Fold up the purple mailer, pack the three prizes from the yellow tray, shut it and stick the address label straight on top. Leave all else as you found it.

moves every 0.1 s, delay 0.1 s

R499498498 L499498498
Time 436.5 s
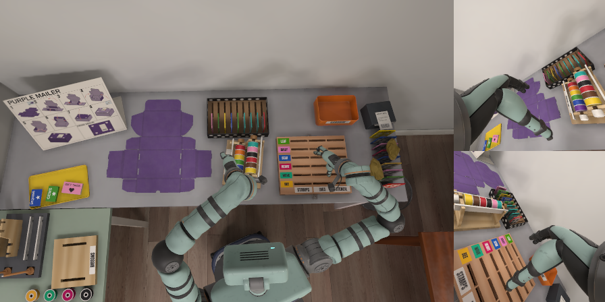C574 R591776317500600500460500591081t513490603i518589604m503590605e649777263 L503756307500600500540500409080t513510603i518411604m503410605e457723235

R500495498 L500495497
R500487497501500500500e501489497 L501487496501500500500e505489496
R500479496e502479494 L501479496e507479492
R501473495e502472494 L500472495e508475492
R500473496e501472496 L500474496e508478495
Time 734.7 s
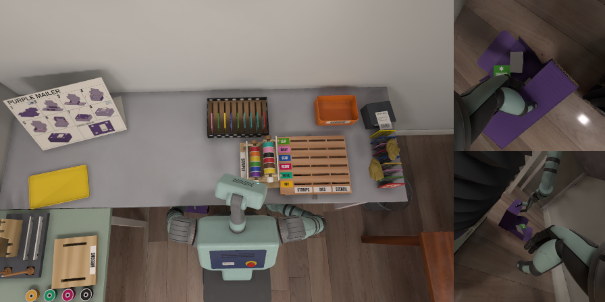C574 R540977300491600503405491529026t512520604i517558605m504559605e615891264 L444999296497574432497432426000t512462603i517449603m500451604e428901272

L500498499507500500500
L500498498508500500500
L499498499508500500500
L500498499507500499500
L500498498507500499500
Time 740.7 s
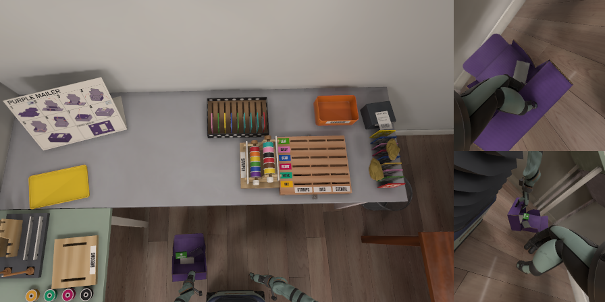C574 R541964191491600504405490529026t512520604i517558605m504559605e616877155 L445998186499597477496477403000t513461603i517448603m502452604e428889137

R499480499e494472509 L501480499e511476507
R500480498e494472510 L500480497e511476507
R500483496499500500500e493471513 L500483496e516476510
R500490496e489472521 L500490496500500501500e525480517
R500498497e492485517 L500497496499500501500e519490513
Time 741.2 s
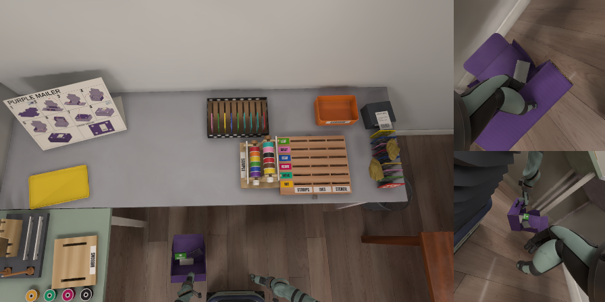C574 R541956190491600503405490529026t512520604i517558605m504559605e612861161 L445990185499597477496477403000t513461603i517448603m502453604e436876143

Re497497506 Le506499504
R500499500499500500500
L499497501501500500500
Lt502470481
R501493499t500494500i500506500m500505500 L500494501
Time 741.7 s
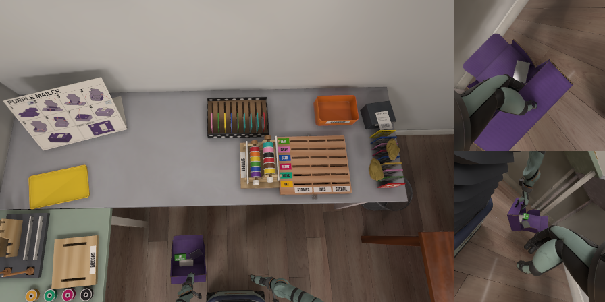C574 R541956190491600502405491529026t512520604i517558605m504559605e612860163 L445991184499597475496475403000t513461603i517448603m502453604e437875144

R505481501500502500500t500489500i500511500m500511500 L500486501
R509471503501505501500t500484500i500516500m500516500 L500475502e469494477
R511468503501506501500t500482500i500518500m500518500 L500463504501500499500e463490474
R511468504501505500500t500482500i500516500m500518500 L501453506502500498500e461486478
R511468504501505500500t500487500i500510500 L503450507e465484483
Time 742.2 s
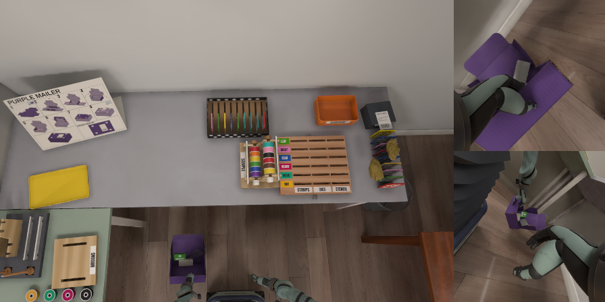C574 R545944191491599503407490535061t512503604i517577605m504576605e620858150 L445978186500597476496476403000t512461603i517448603m502452604e420871133

R511468503500505501500i500506500 L503451508502501498500e471485488
R511469503500505501500i500503500 L503452509e475485492
R510469503501505501500 L505452510501500498500e478486495
R510468503501505501500 L505452509501500498500
R510468503500505501500 L506452509502500498500
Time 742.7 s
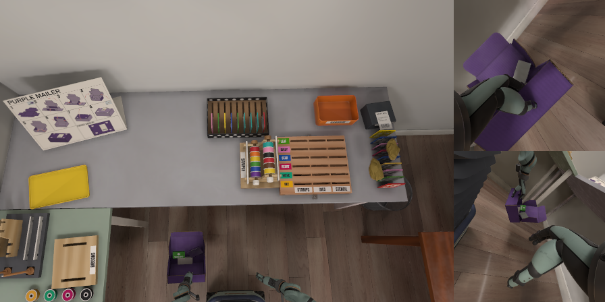C574 R551928193490599505411489544080t512493604i517586605m503586605e628852142 L447952190503597477495477403000t512461603i517448603m502452604e406862128

R511469503500505501500 L507452510502500498500
R511469503501505500500 L508453510501501498500
R510469503501505500500 L509453510501501498500
R510469503500505501500 L509453509502500498500
R511469503500505501500 L509453509e490491511
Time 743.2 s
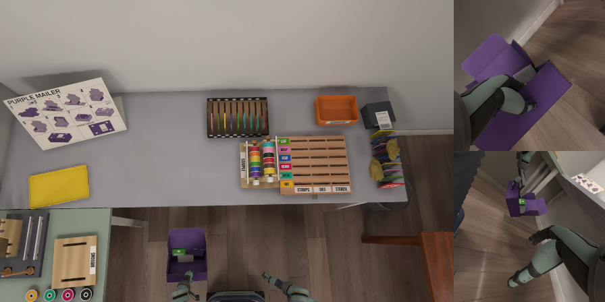C574 R557911196490599507415488552080t512493604i517586605m503586605e635844138 L452926196506597478493479403000t512461603i517448603m502452604e400856129

R510469503501505501500 L509453509501500498500e490491515
R510469502501505501500 L508453510501501498500e492492515
R511469503501505500500 L507457509t501470481m502516490e495493515
R511469503500505500500 L506467506501500499500
R508475501500504501500e507485497 L504479502
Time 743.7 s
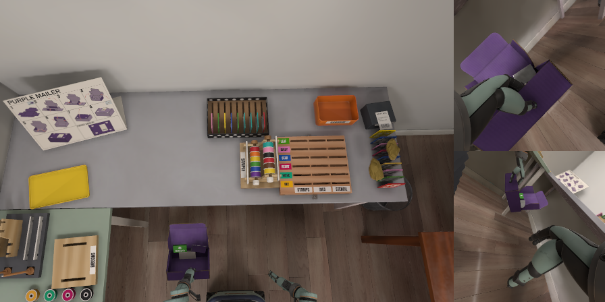C574 R563894198489599509421486560080t512493604i517586605m503586605e641833135 L456902201509598480492480402000t512461603i517448603m503453604e396852136

R504486500 L501489501501500500500
R501495500
hold
hold
hold
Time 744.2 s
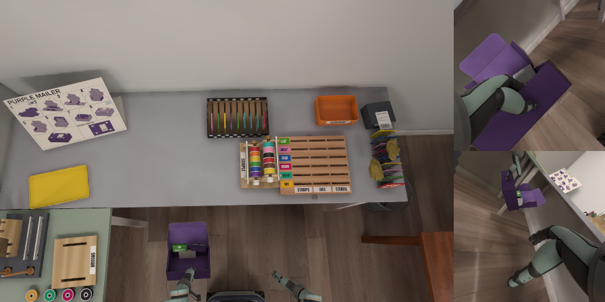C574 R565889198489599509423486562080t512493604i517586605m503586605e642831135 L457899201509598480492481402000t512461603i517448603m503452604e395852137

hold
L500499499
hold
hold
hold
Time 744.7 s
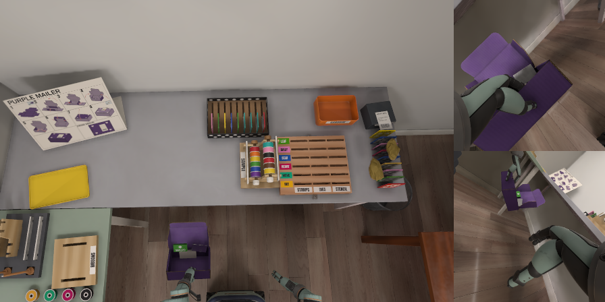C574 R565889198489599509423486562080t512493604i517586605m503586605e642831135 L457899201509598480492481402000t512461603i517448603m503452604e395852137

R500496500 L500496500
R500492500e500492502 L500491500e501494500
R500487499501500500500e500485502 L500486500e503488499
R500482498e500481502 L500482499502500500500e504483497
R500479499e499479502 L500479499e504481497
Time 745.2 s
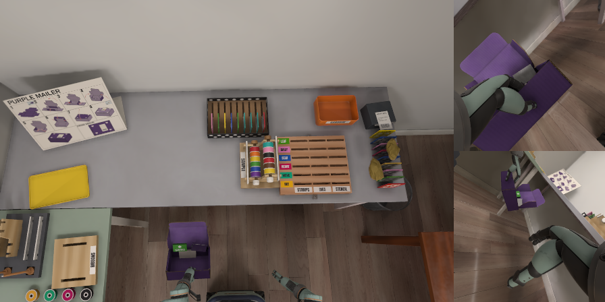C574 R565885198489599510423485562080t512493604i517586605m503586605e642825135 L457895202509598480492481402000t512461603i517448603m503452604e396847136

R500476500e499475503 L500475500e504478498
R500473499e500472503 L500472500e503476499
R500474499e500474501 L500474499e503477499
R500478499e499478500 L500478499e503479498
R500480499e498480500 L499479499e503480498
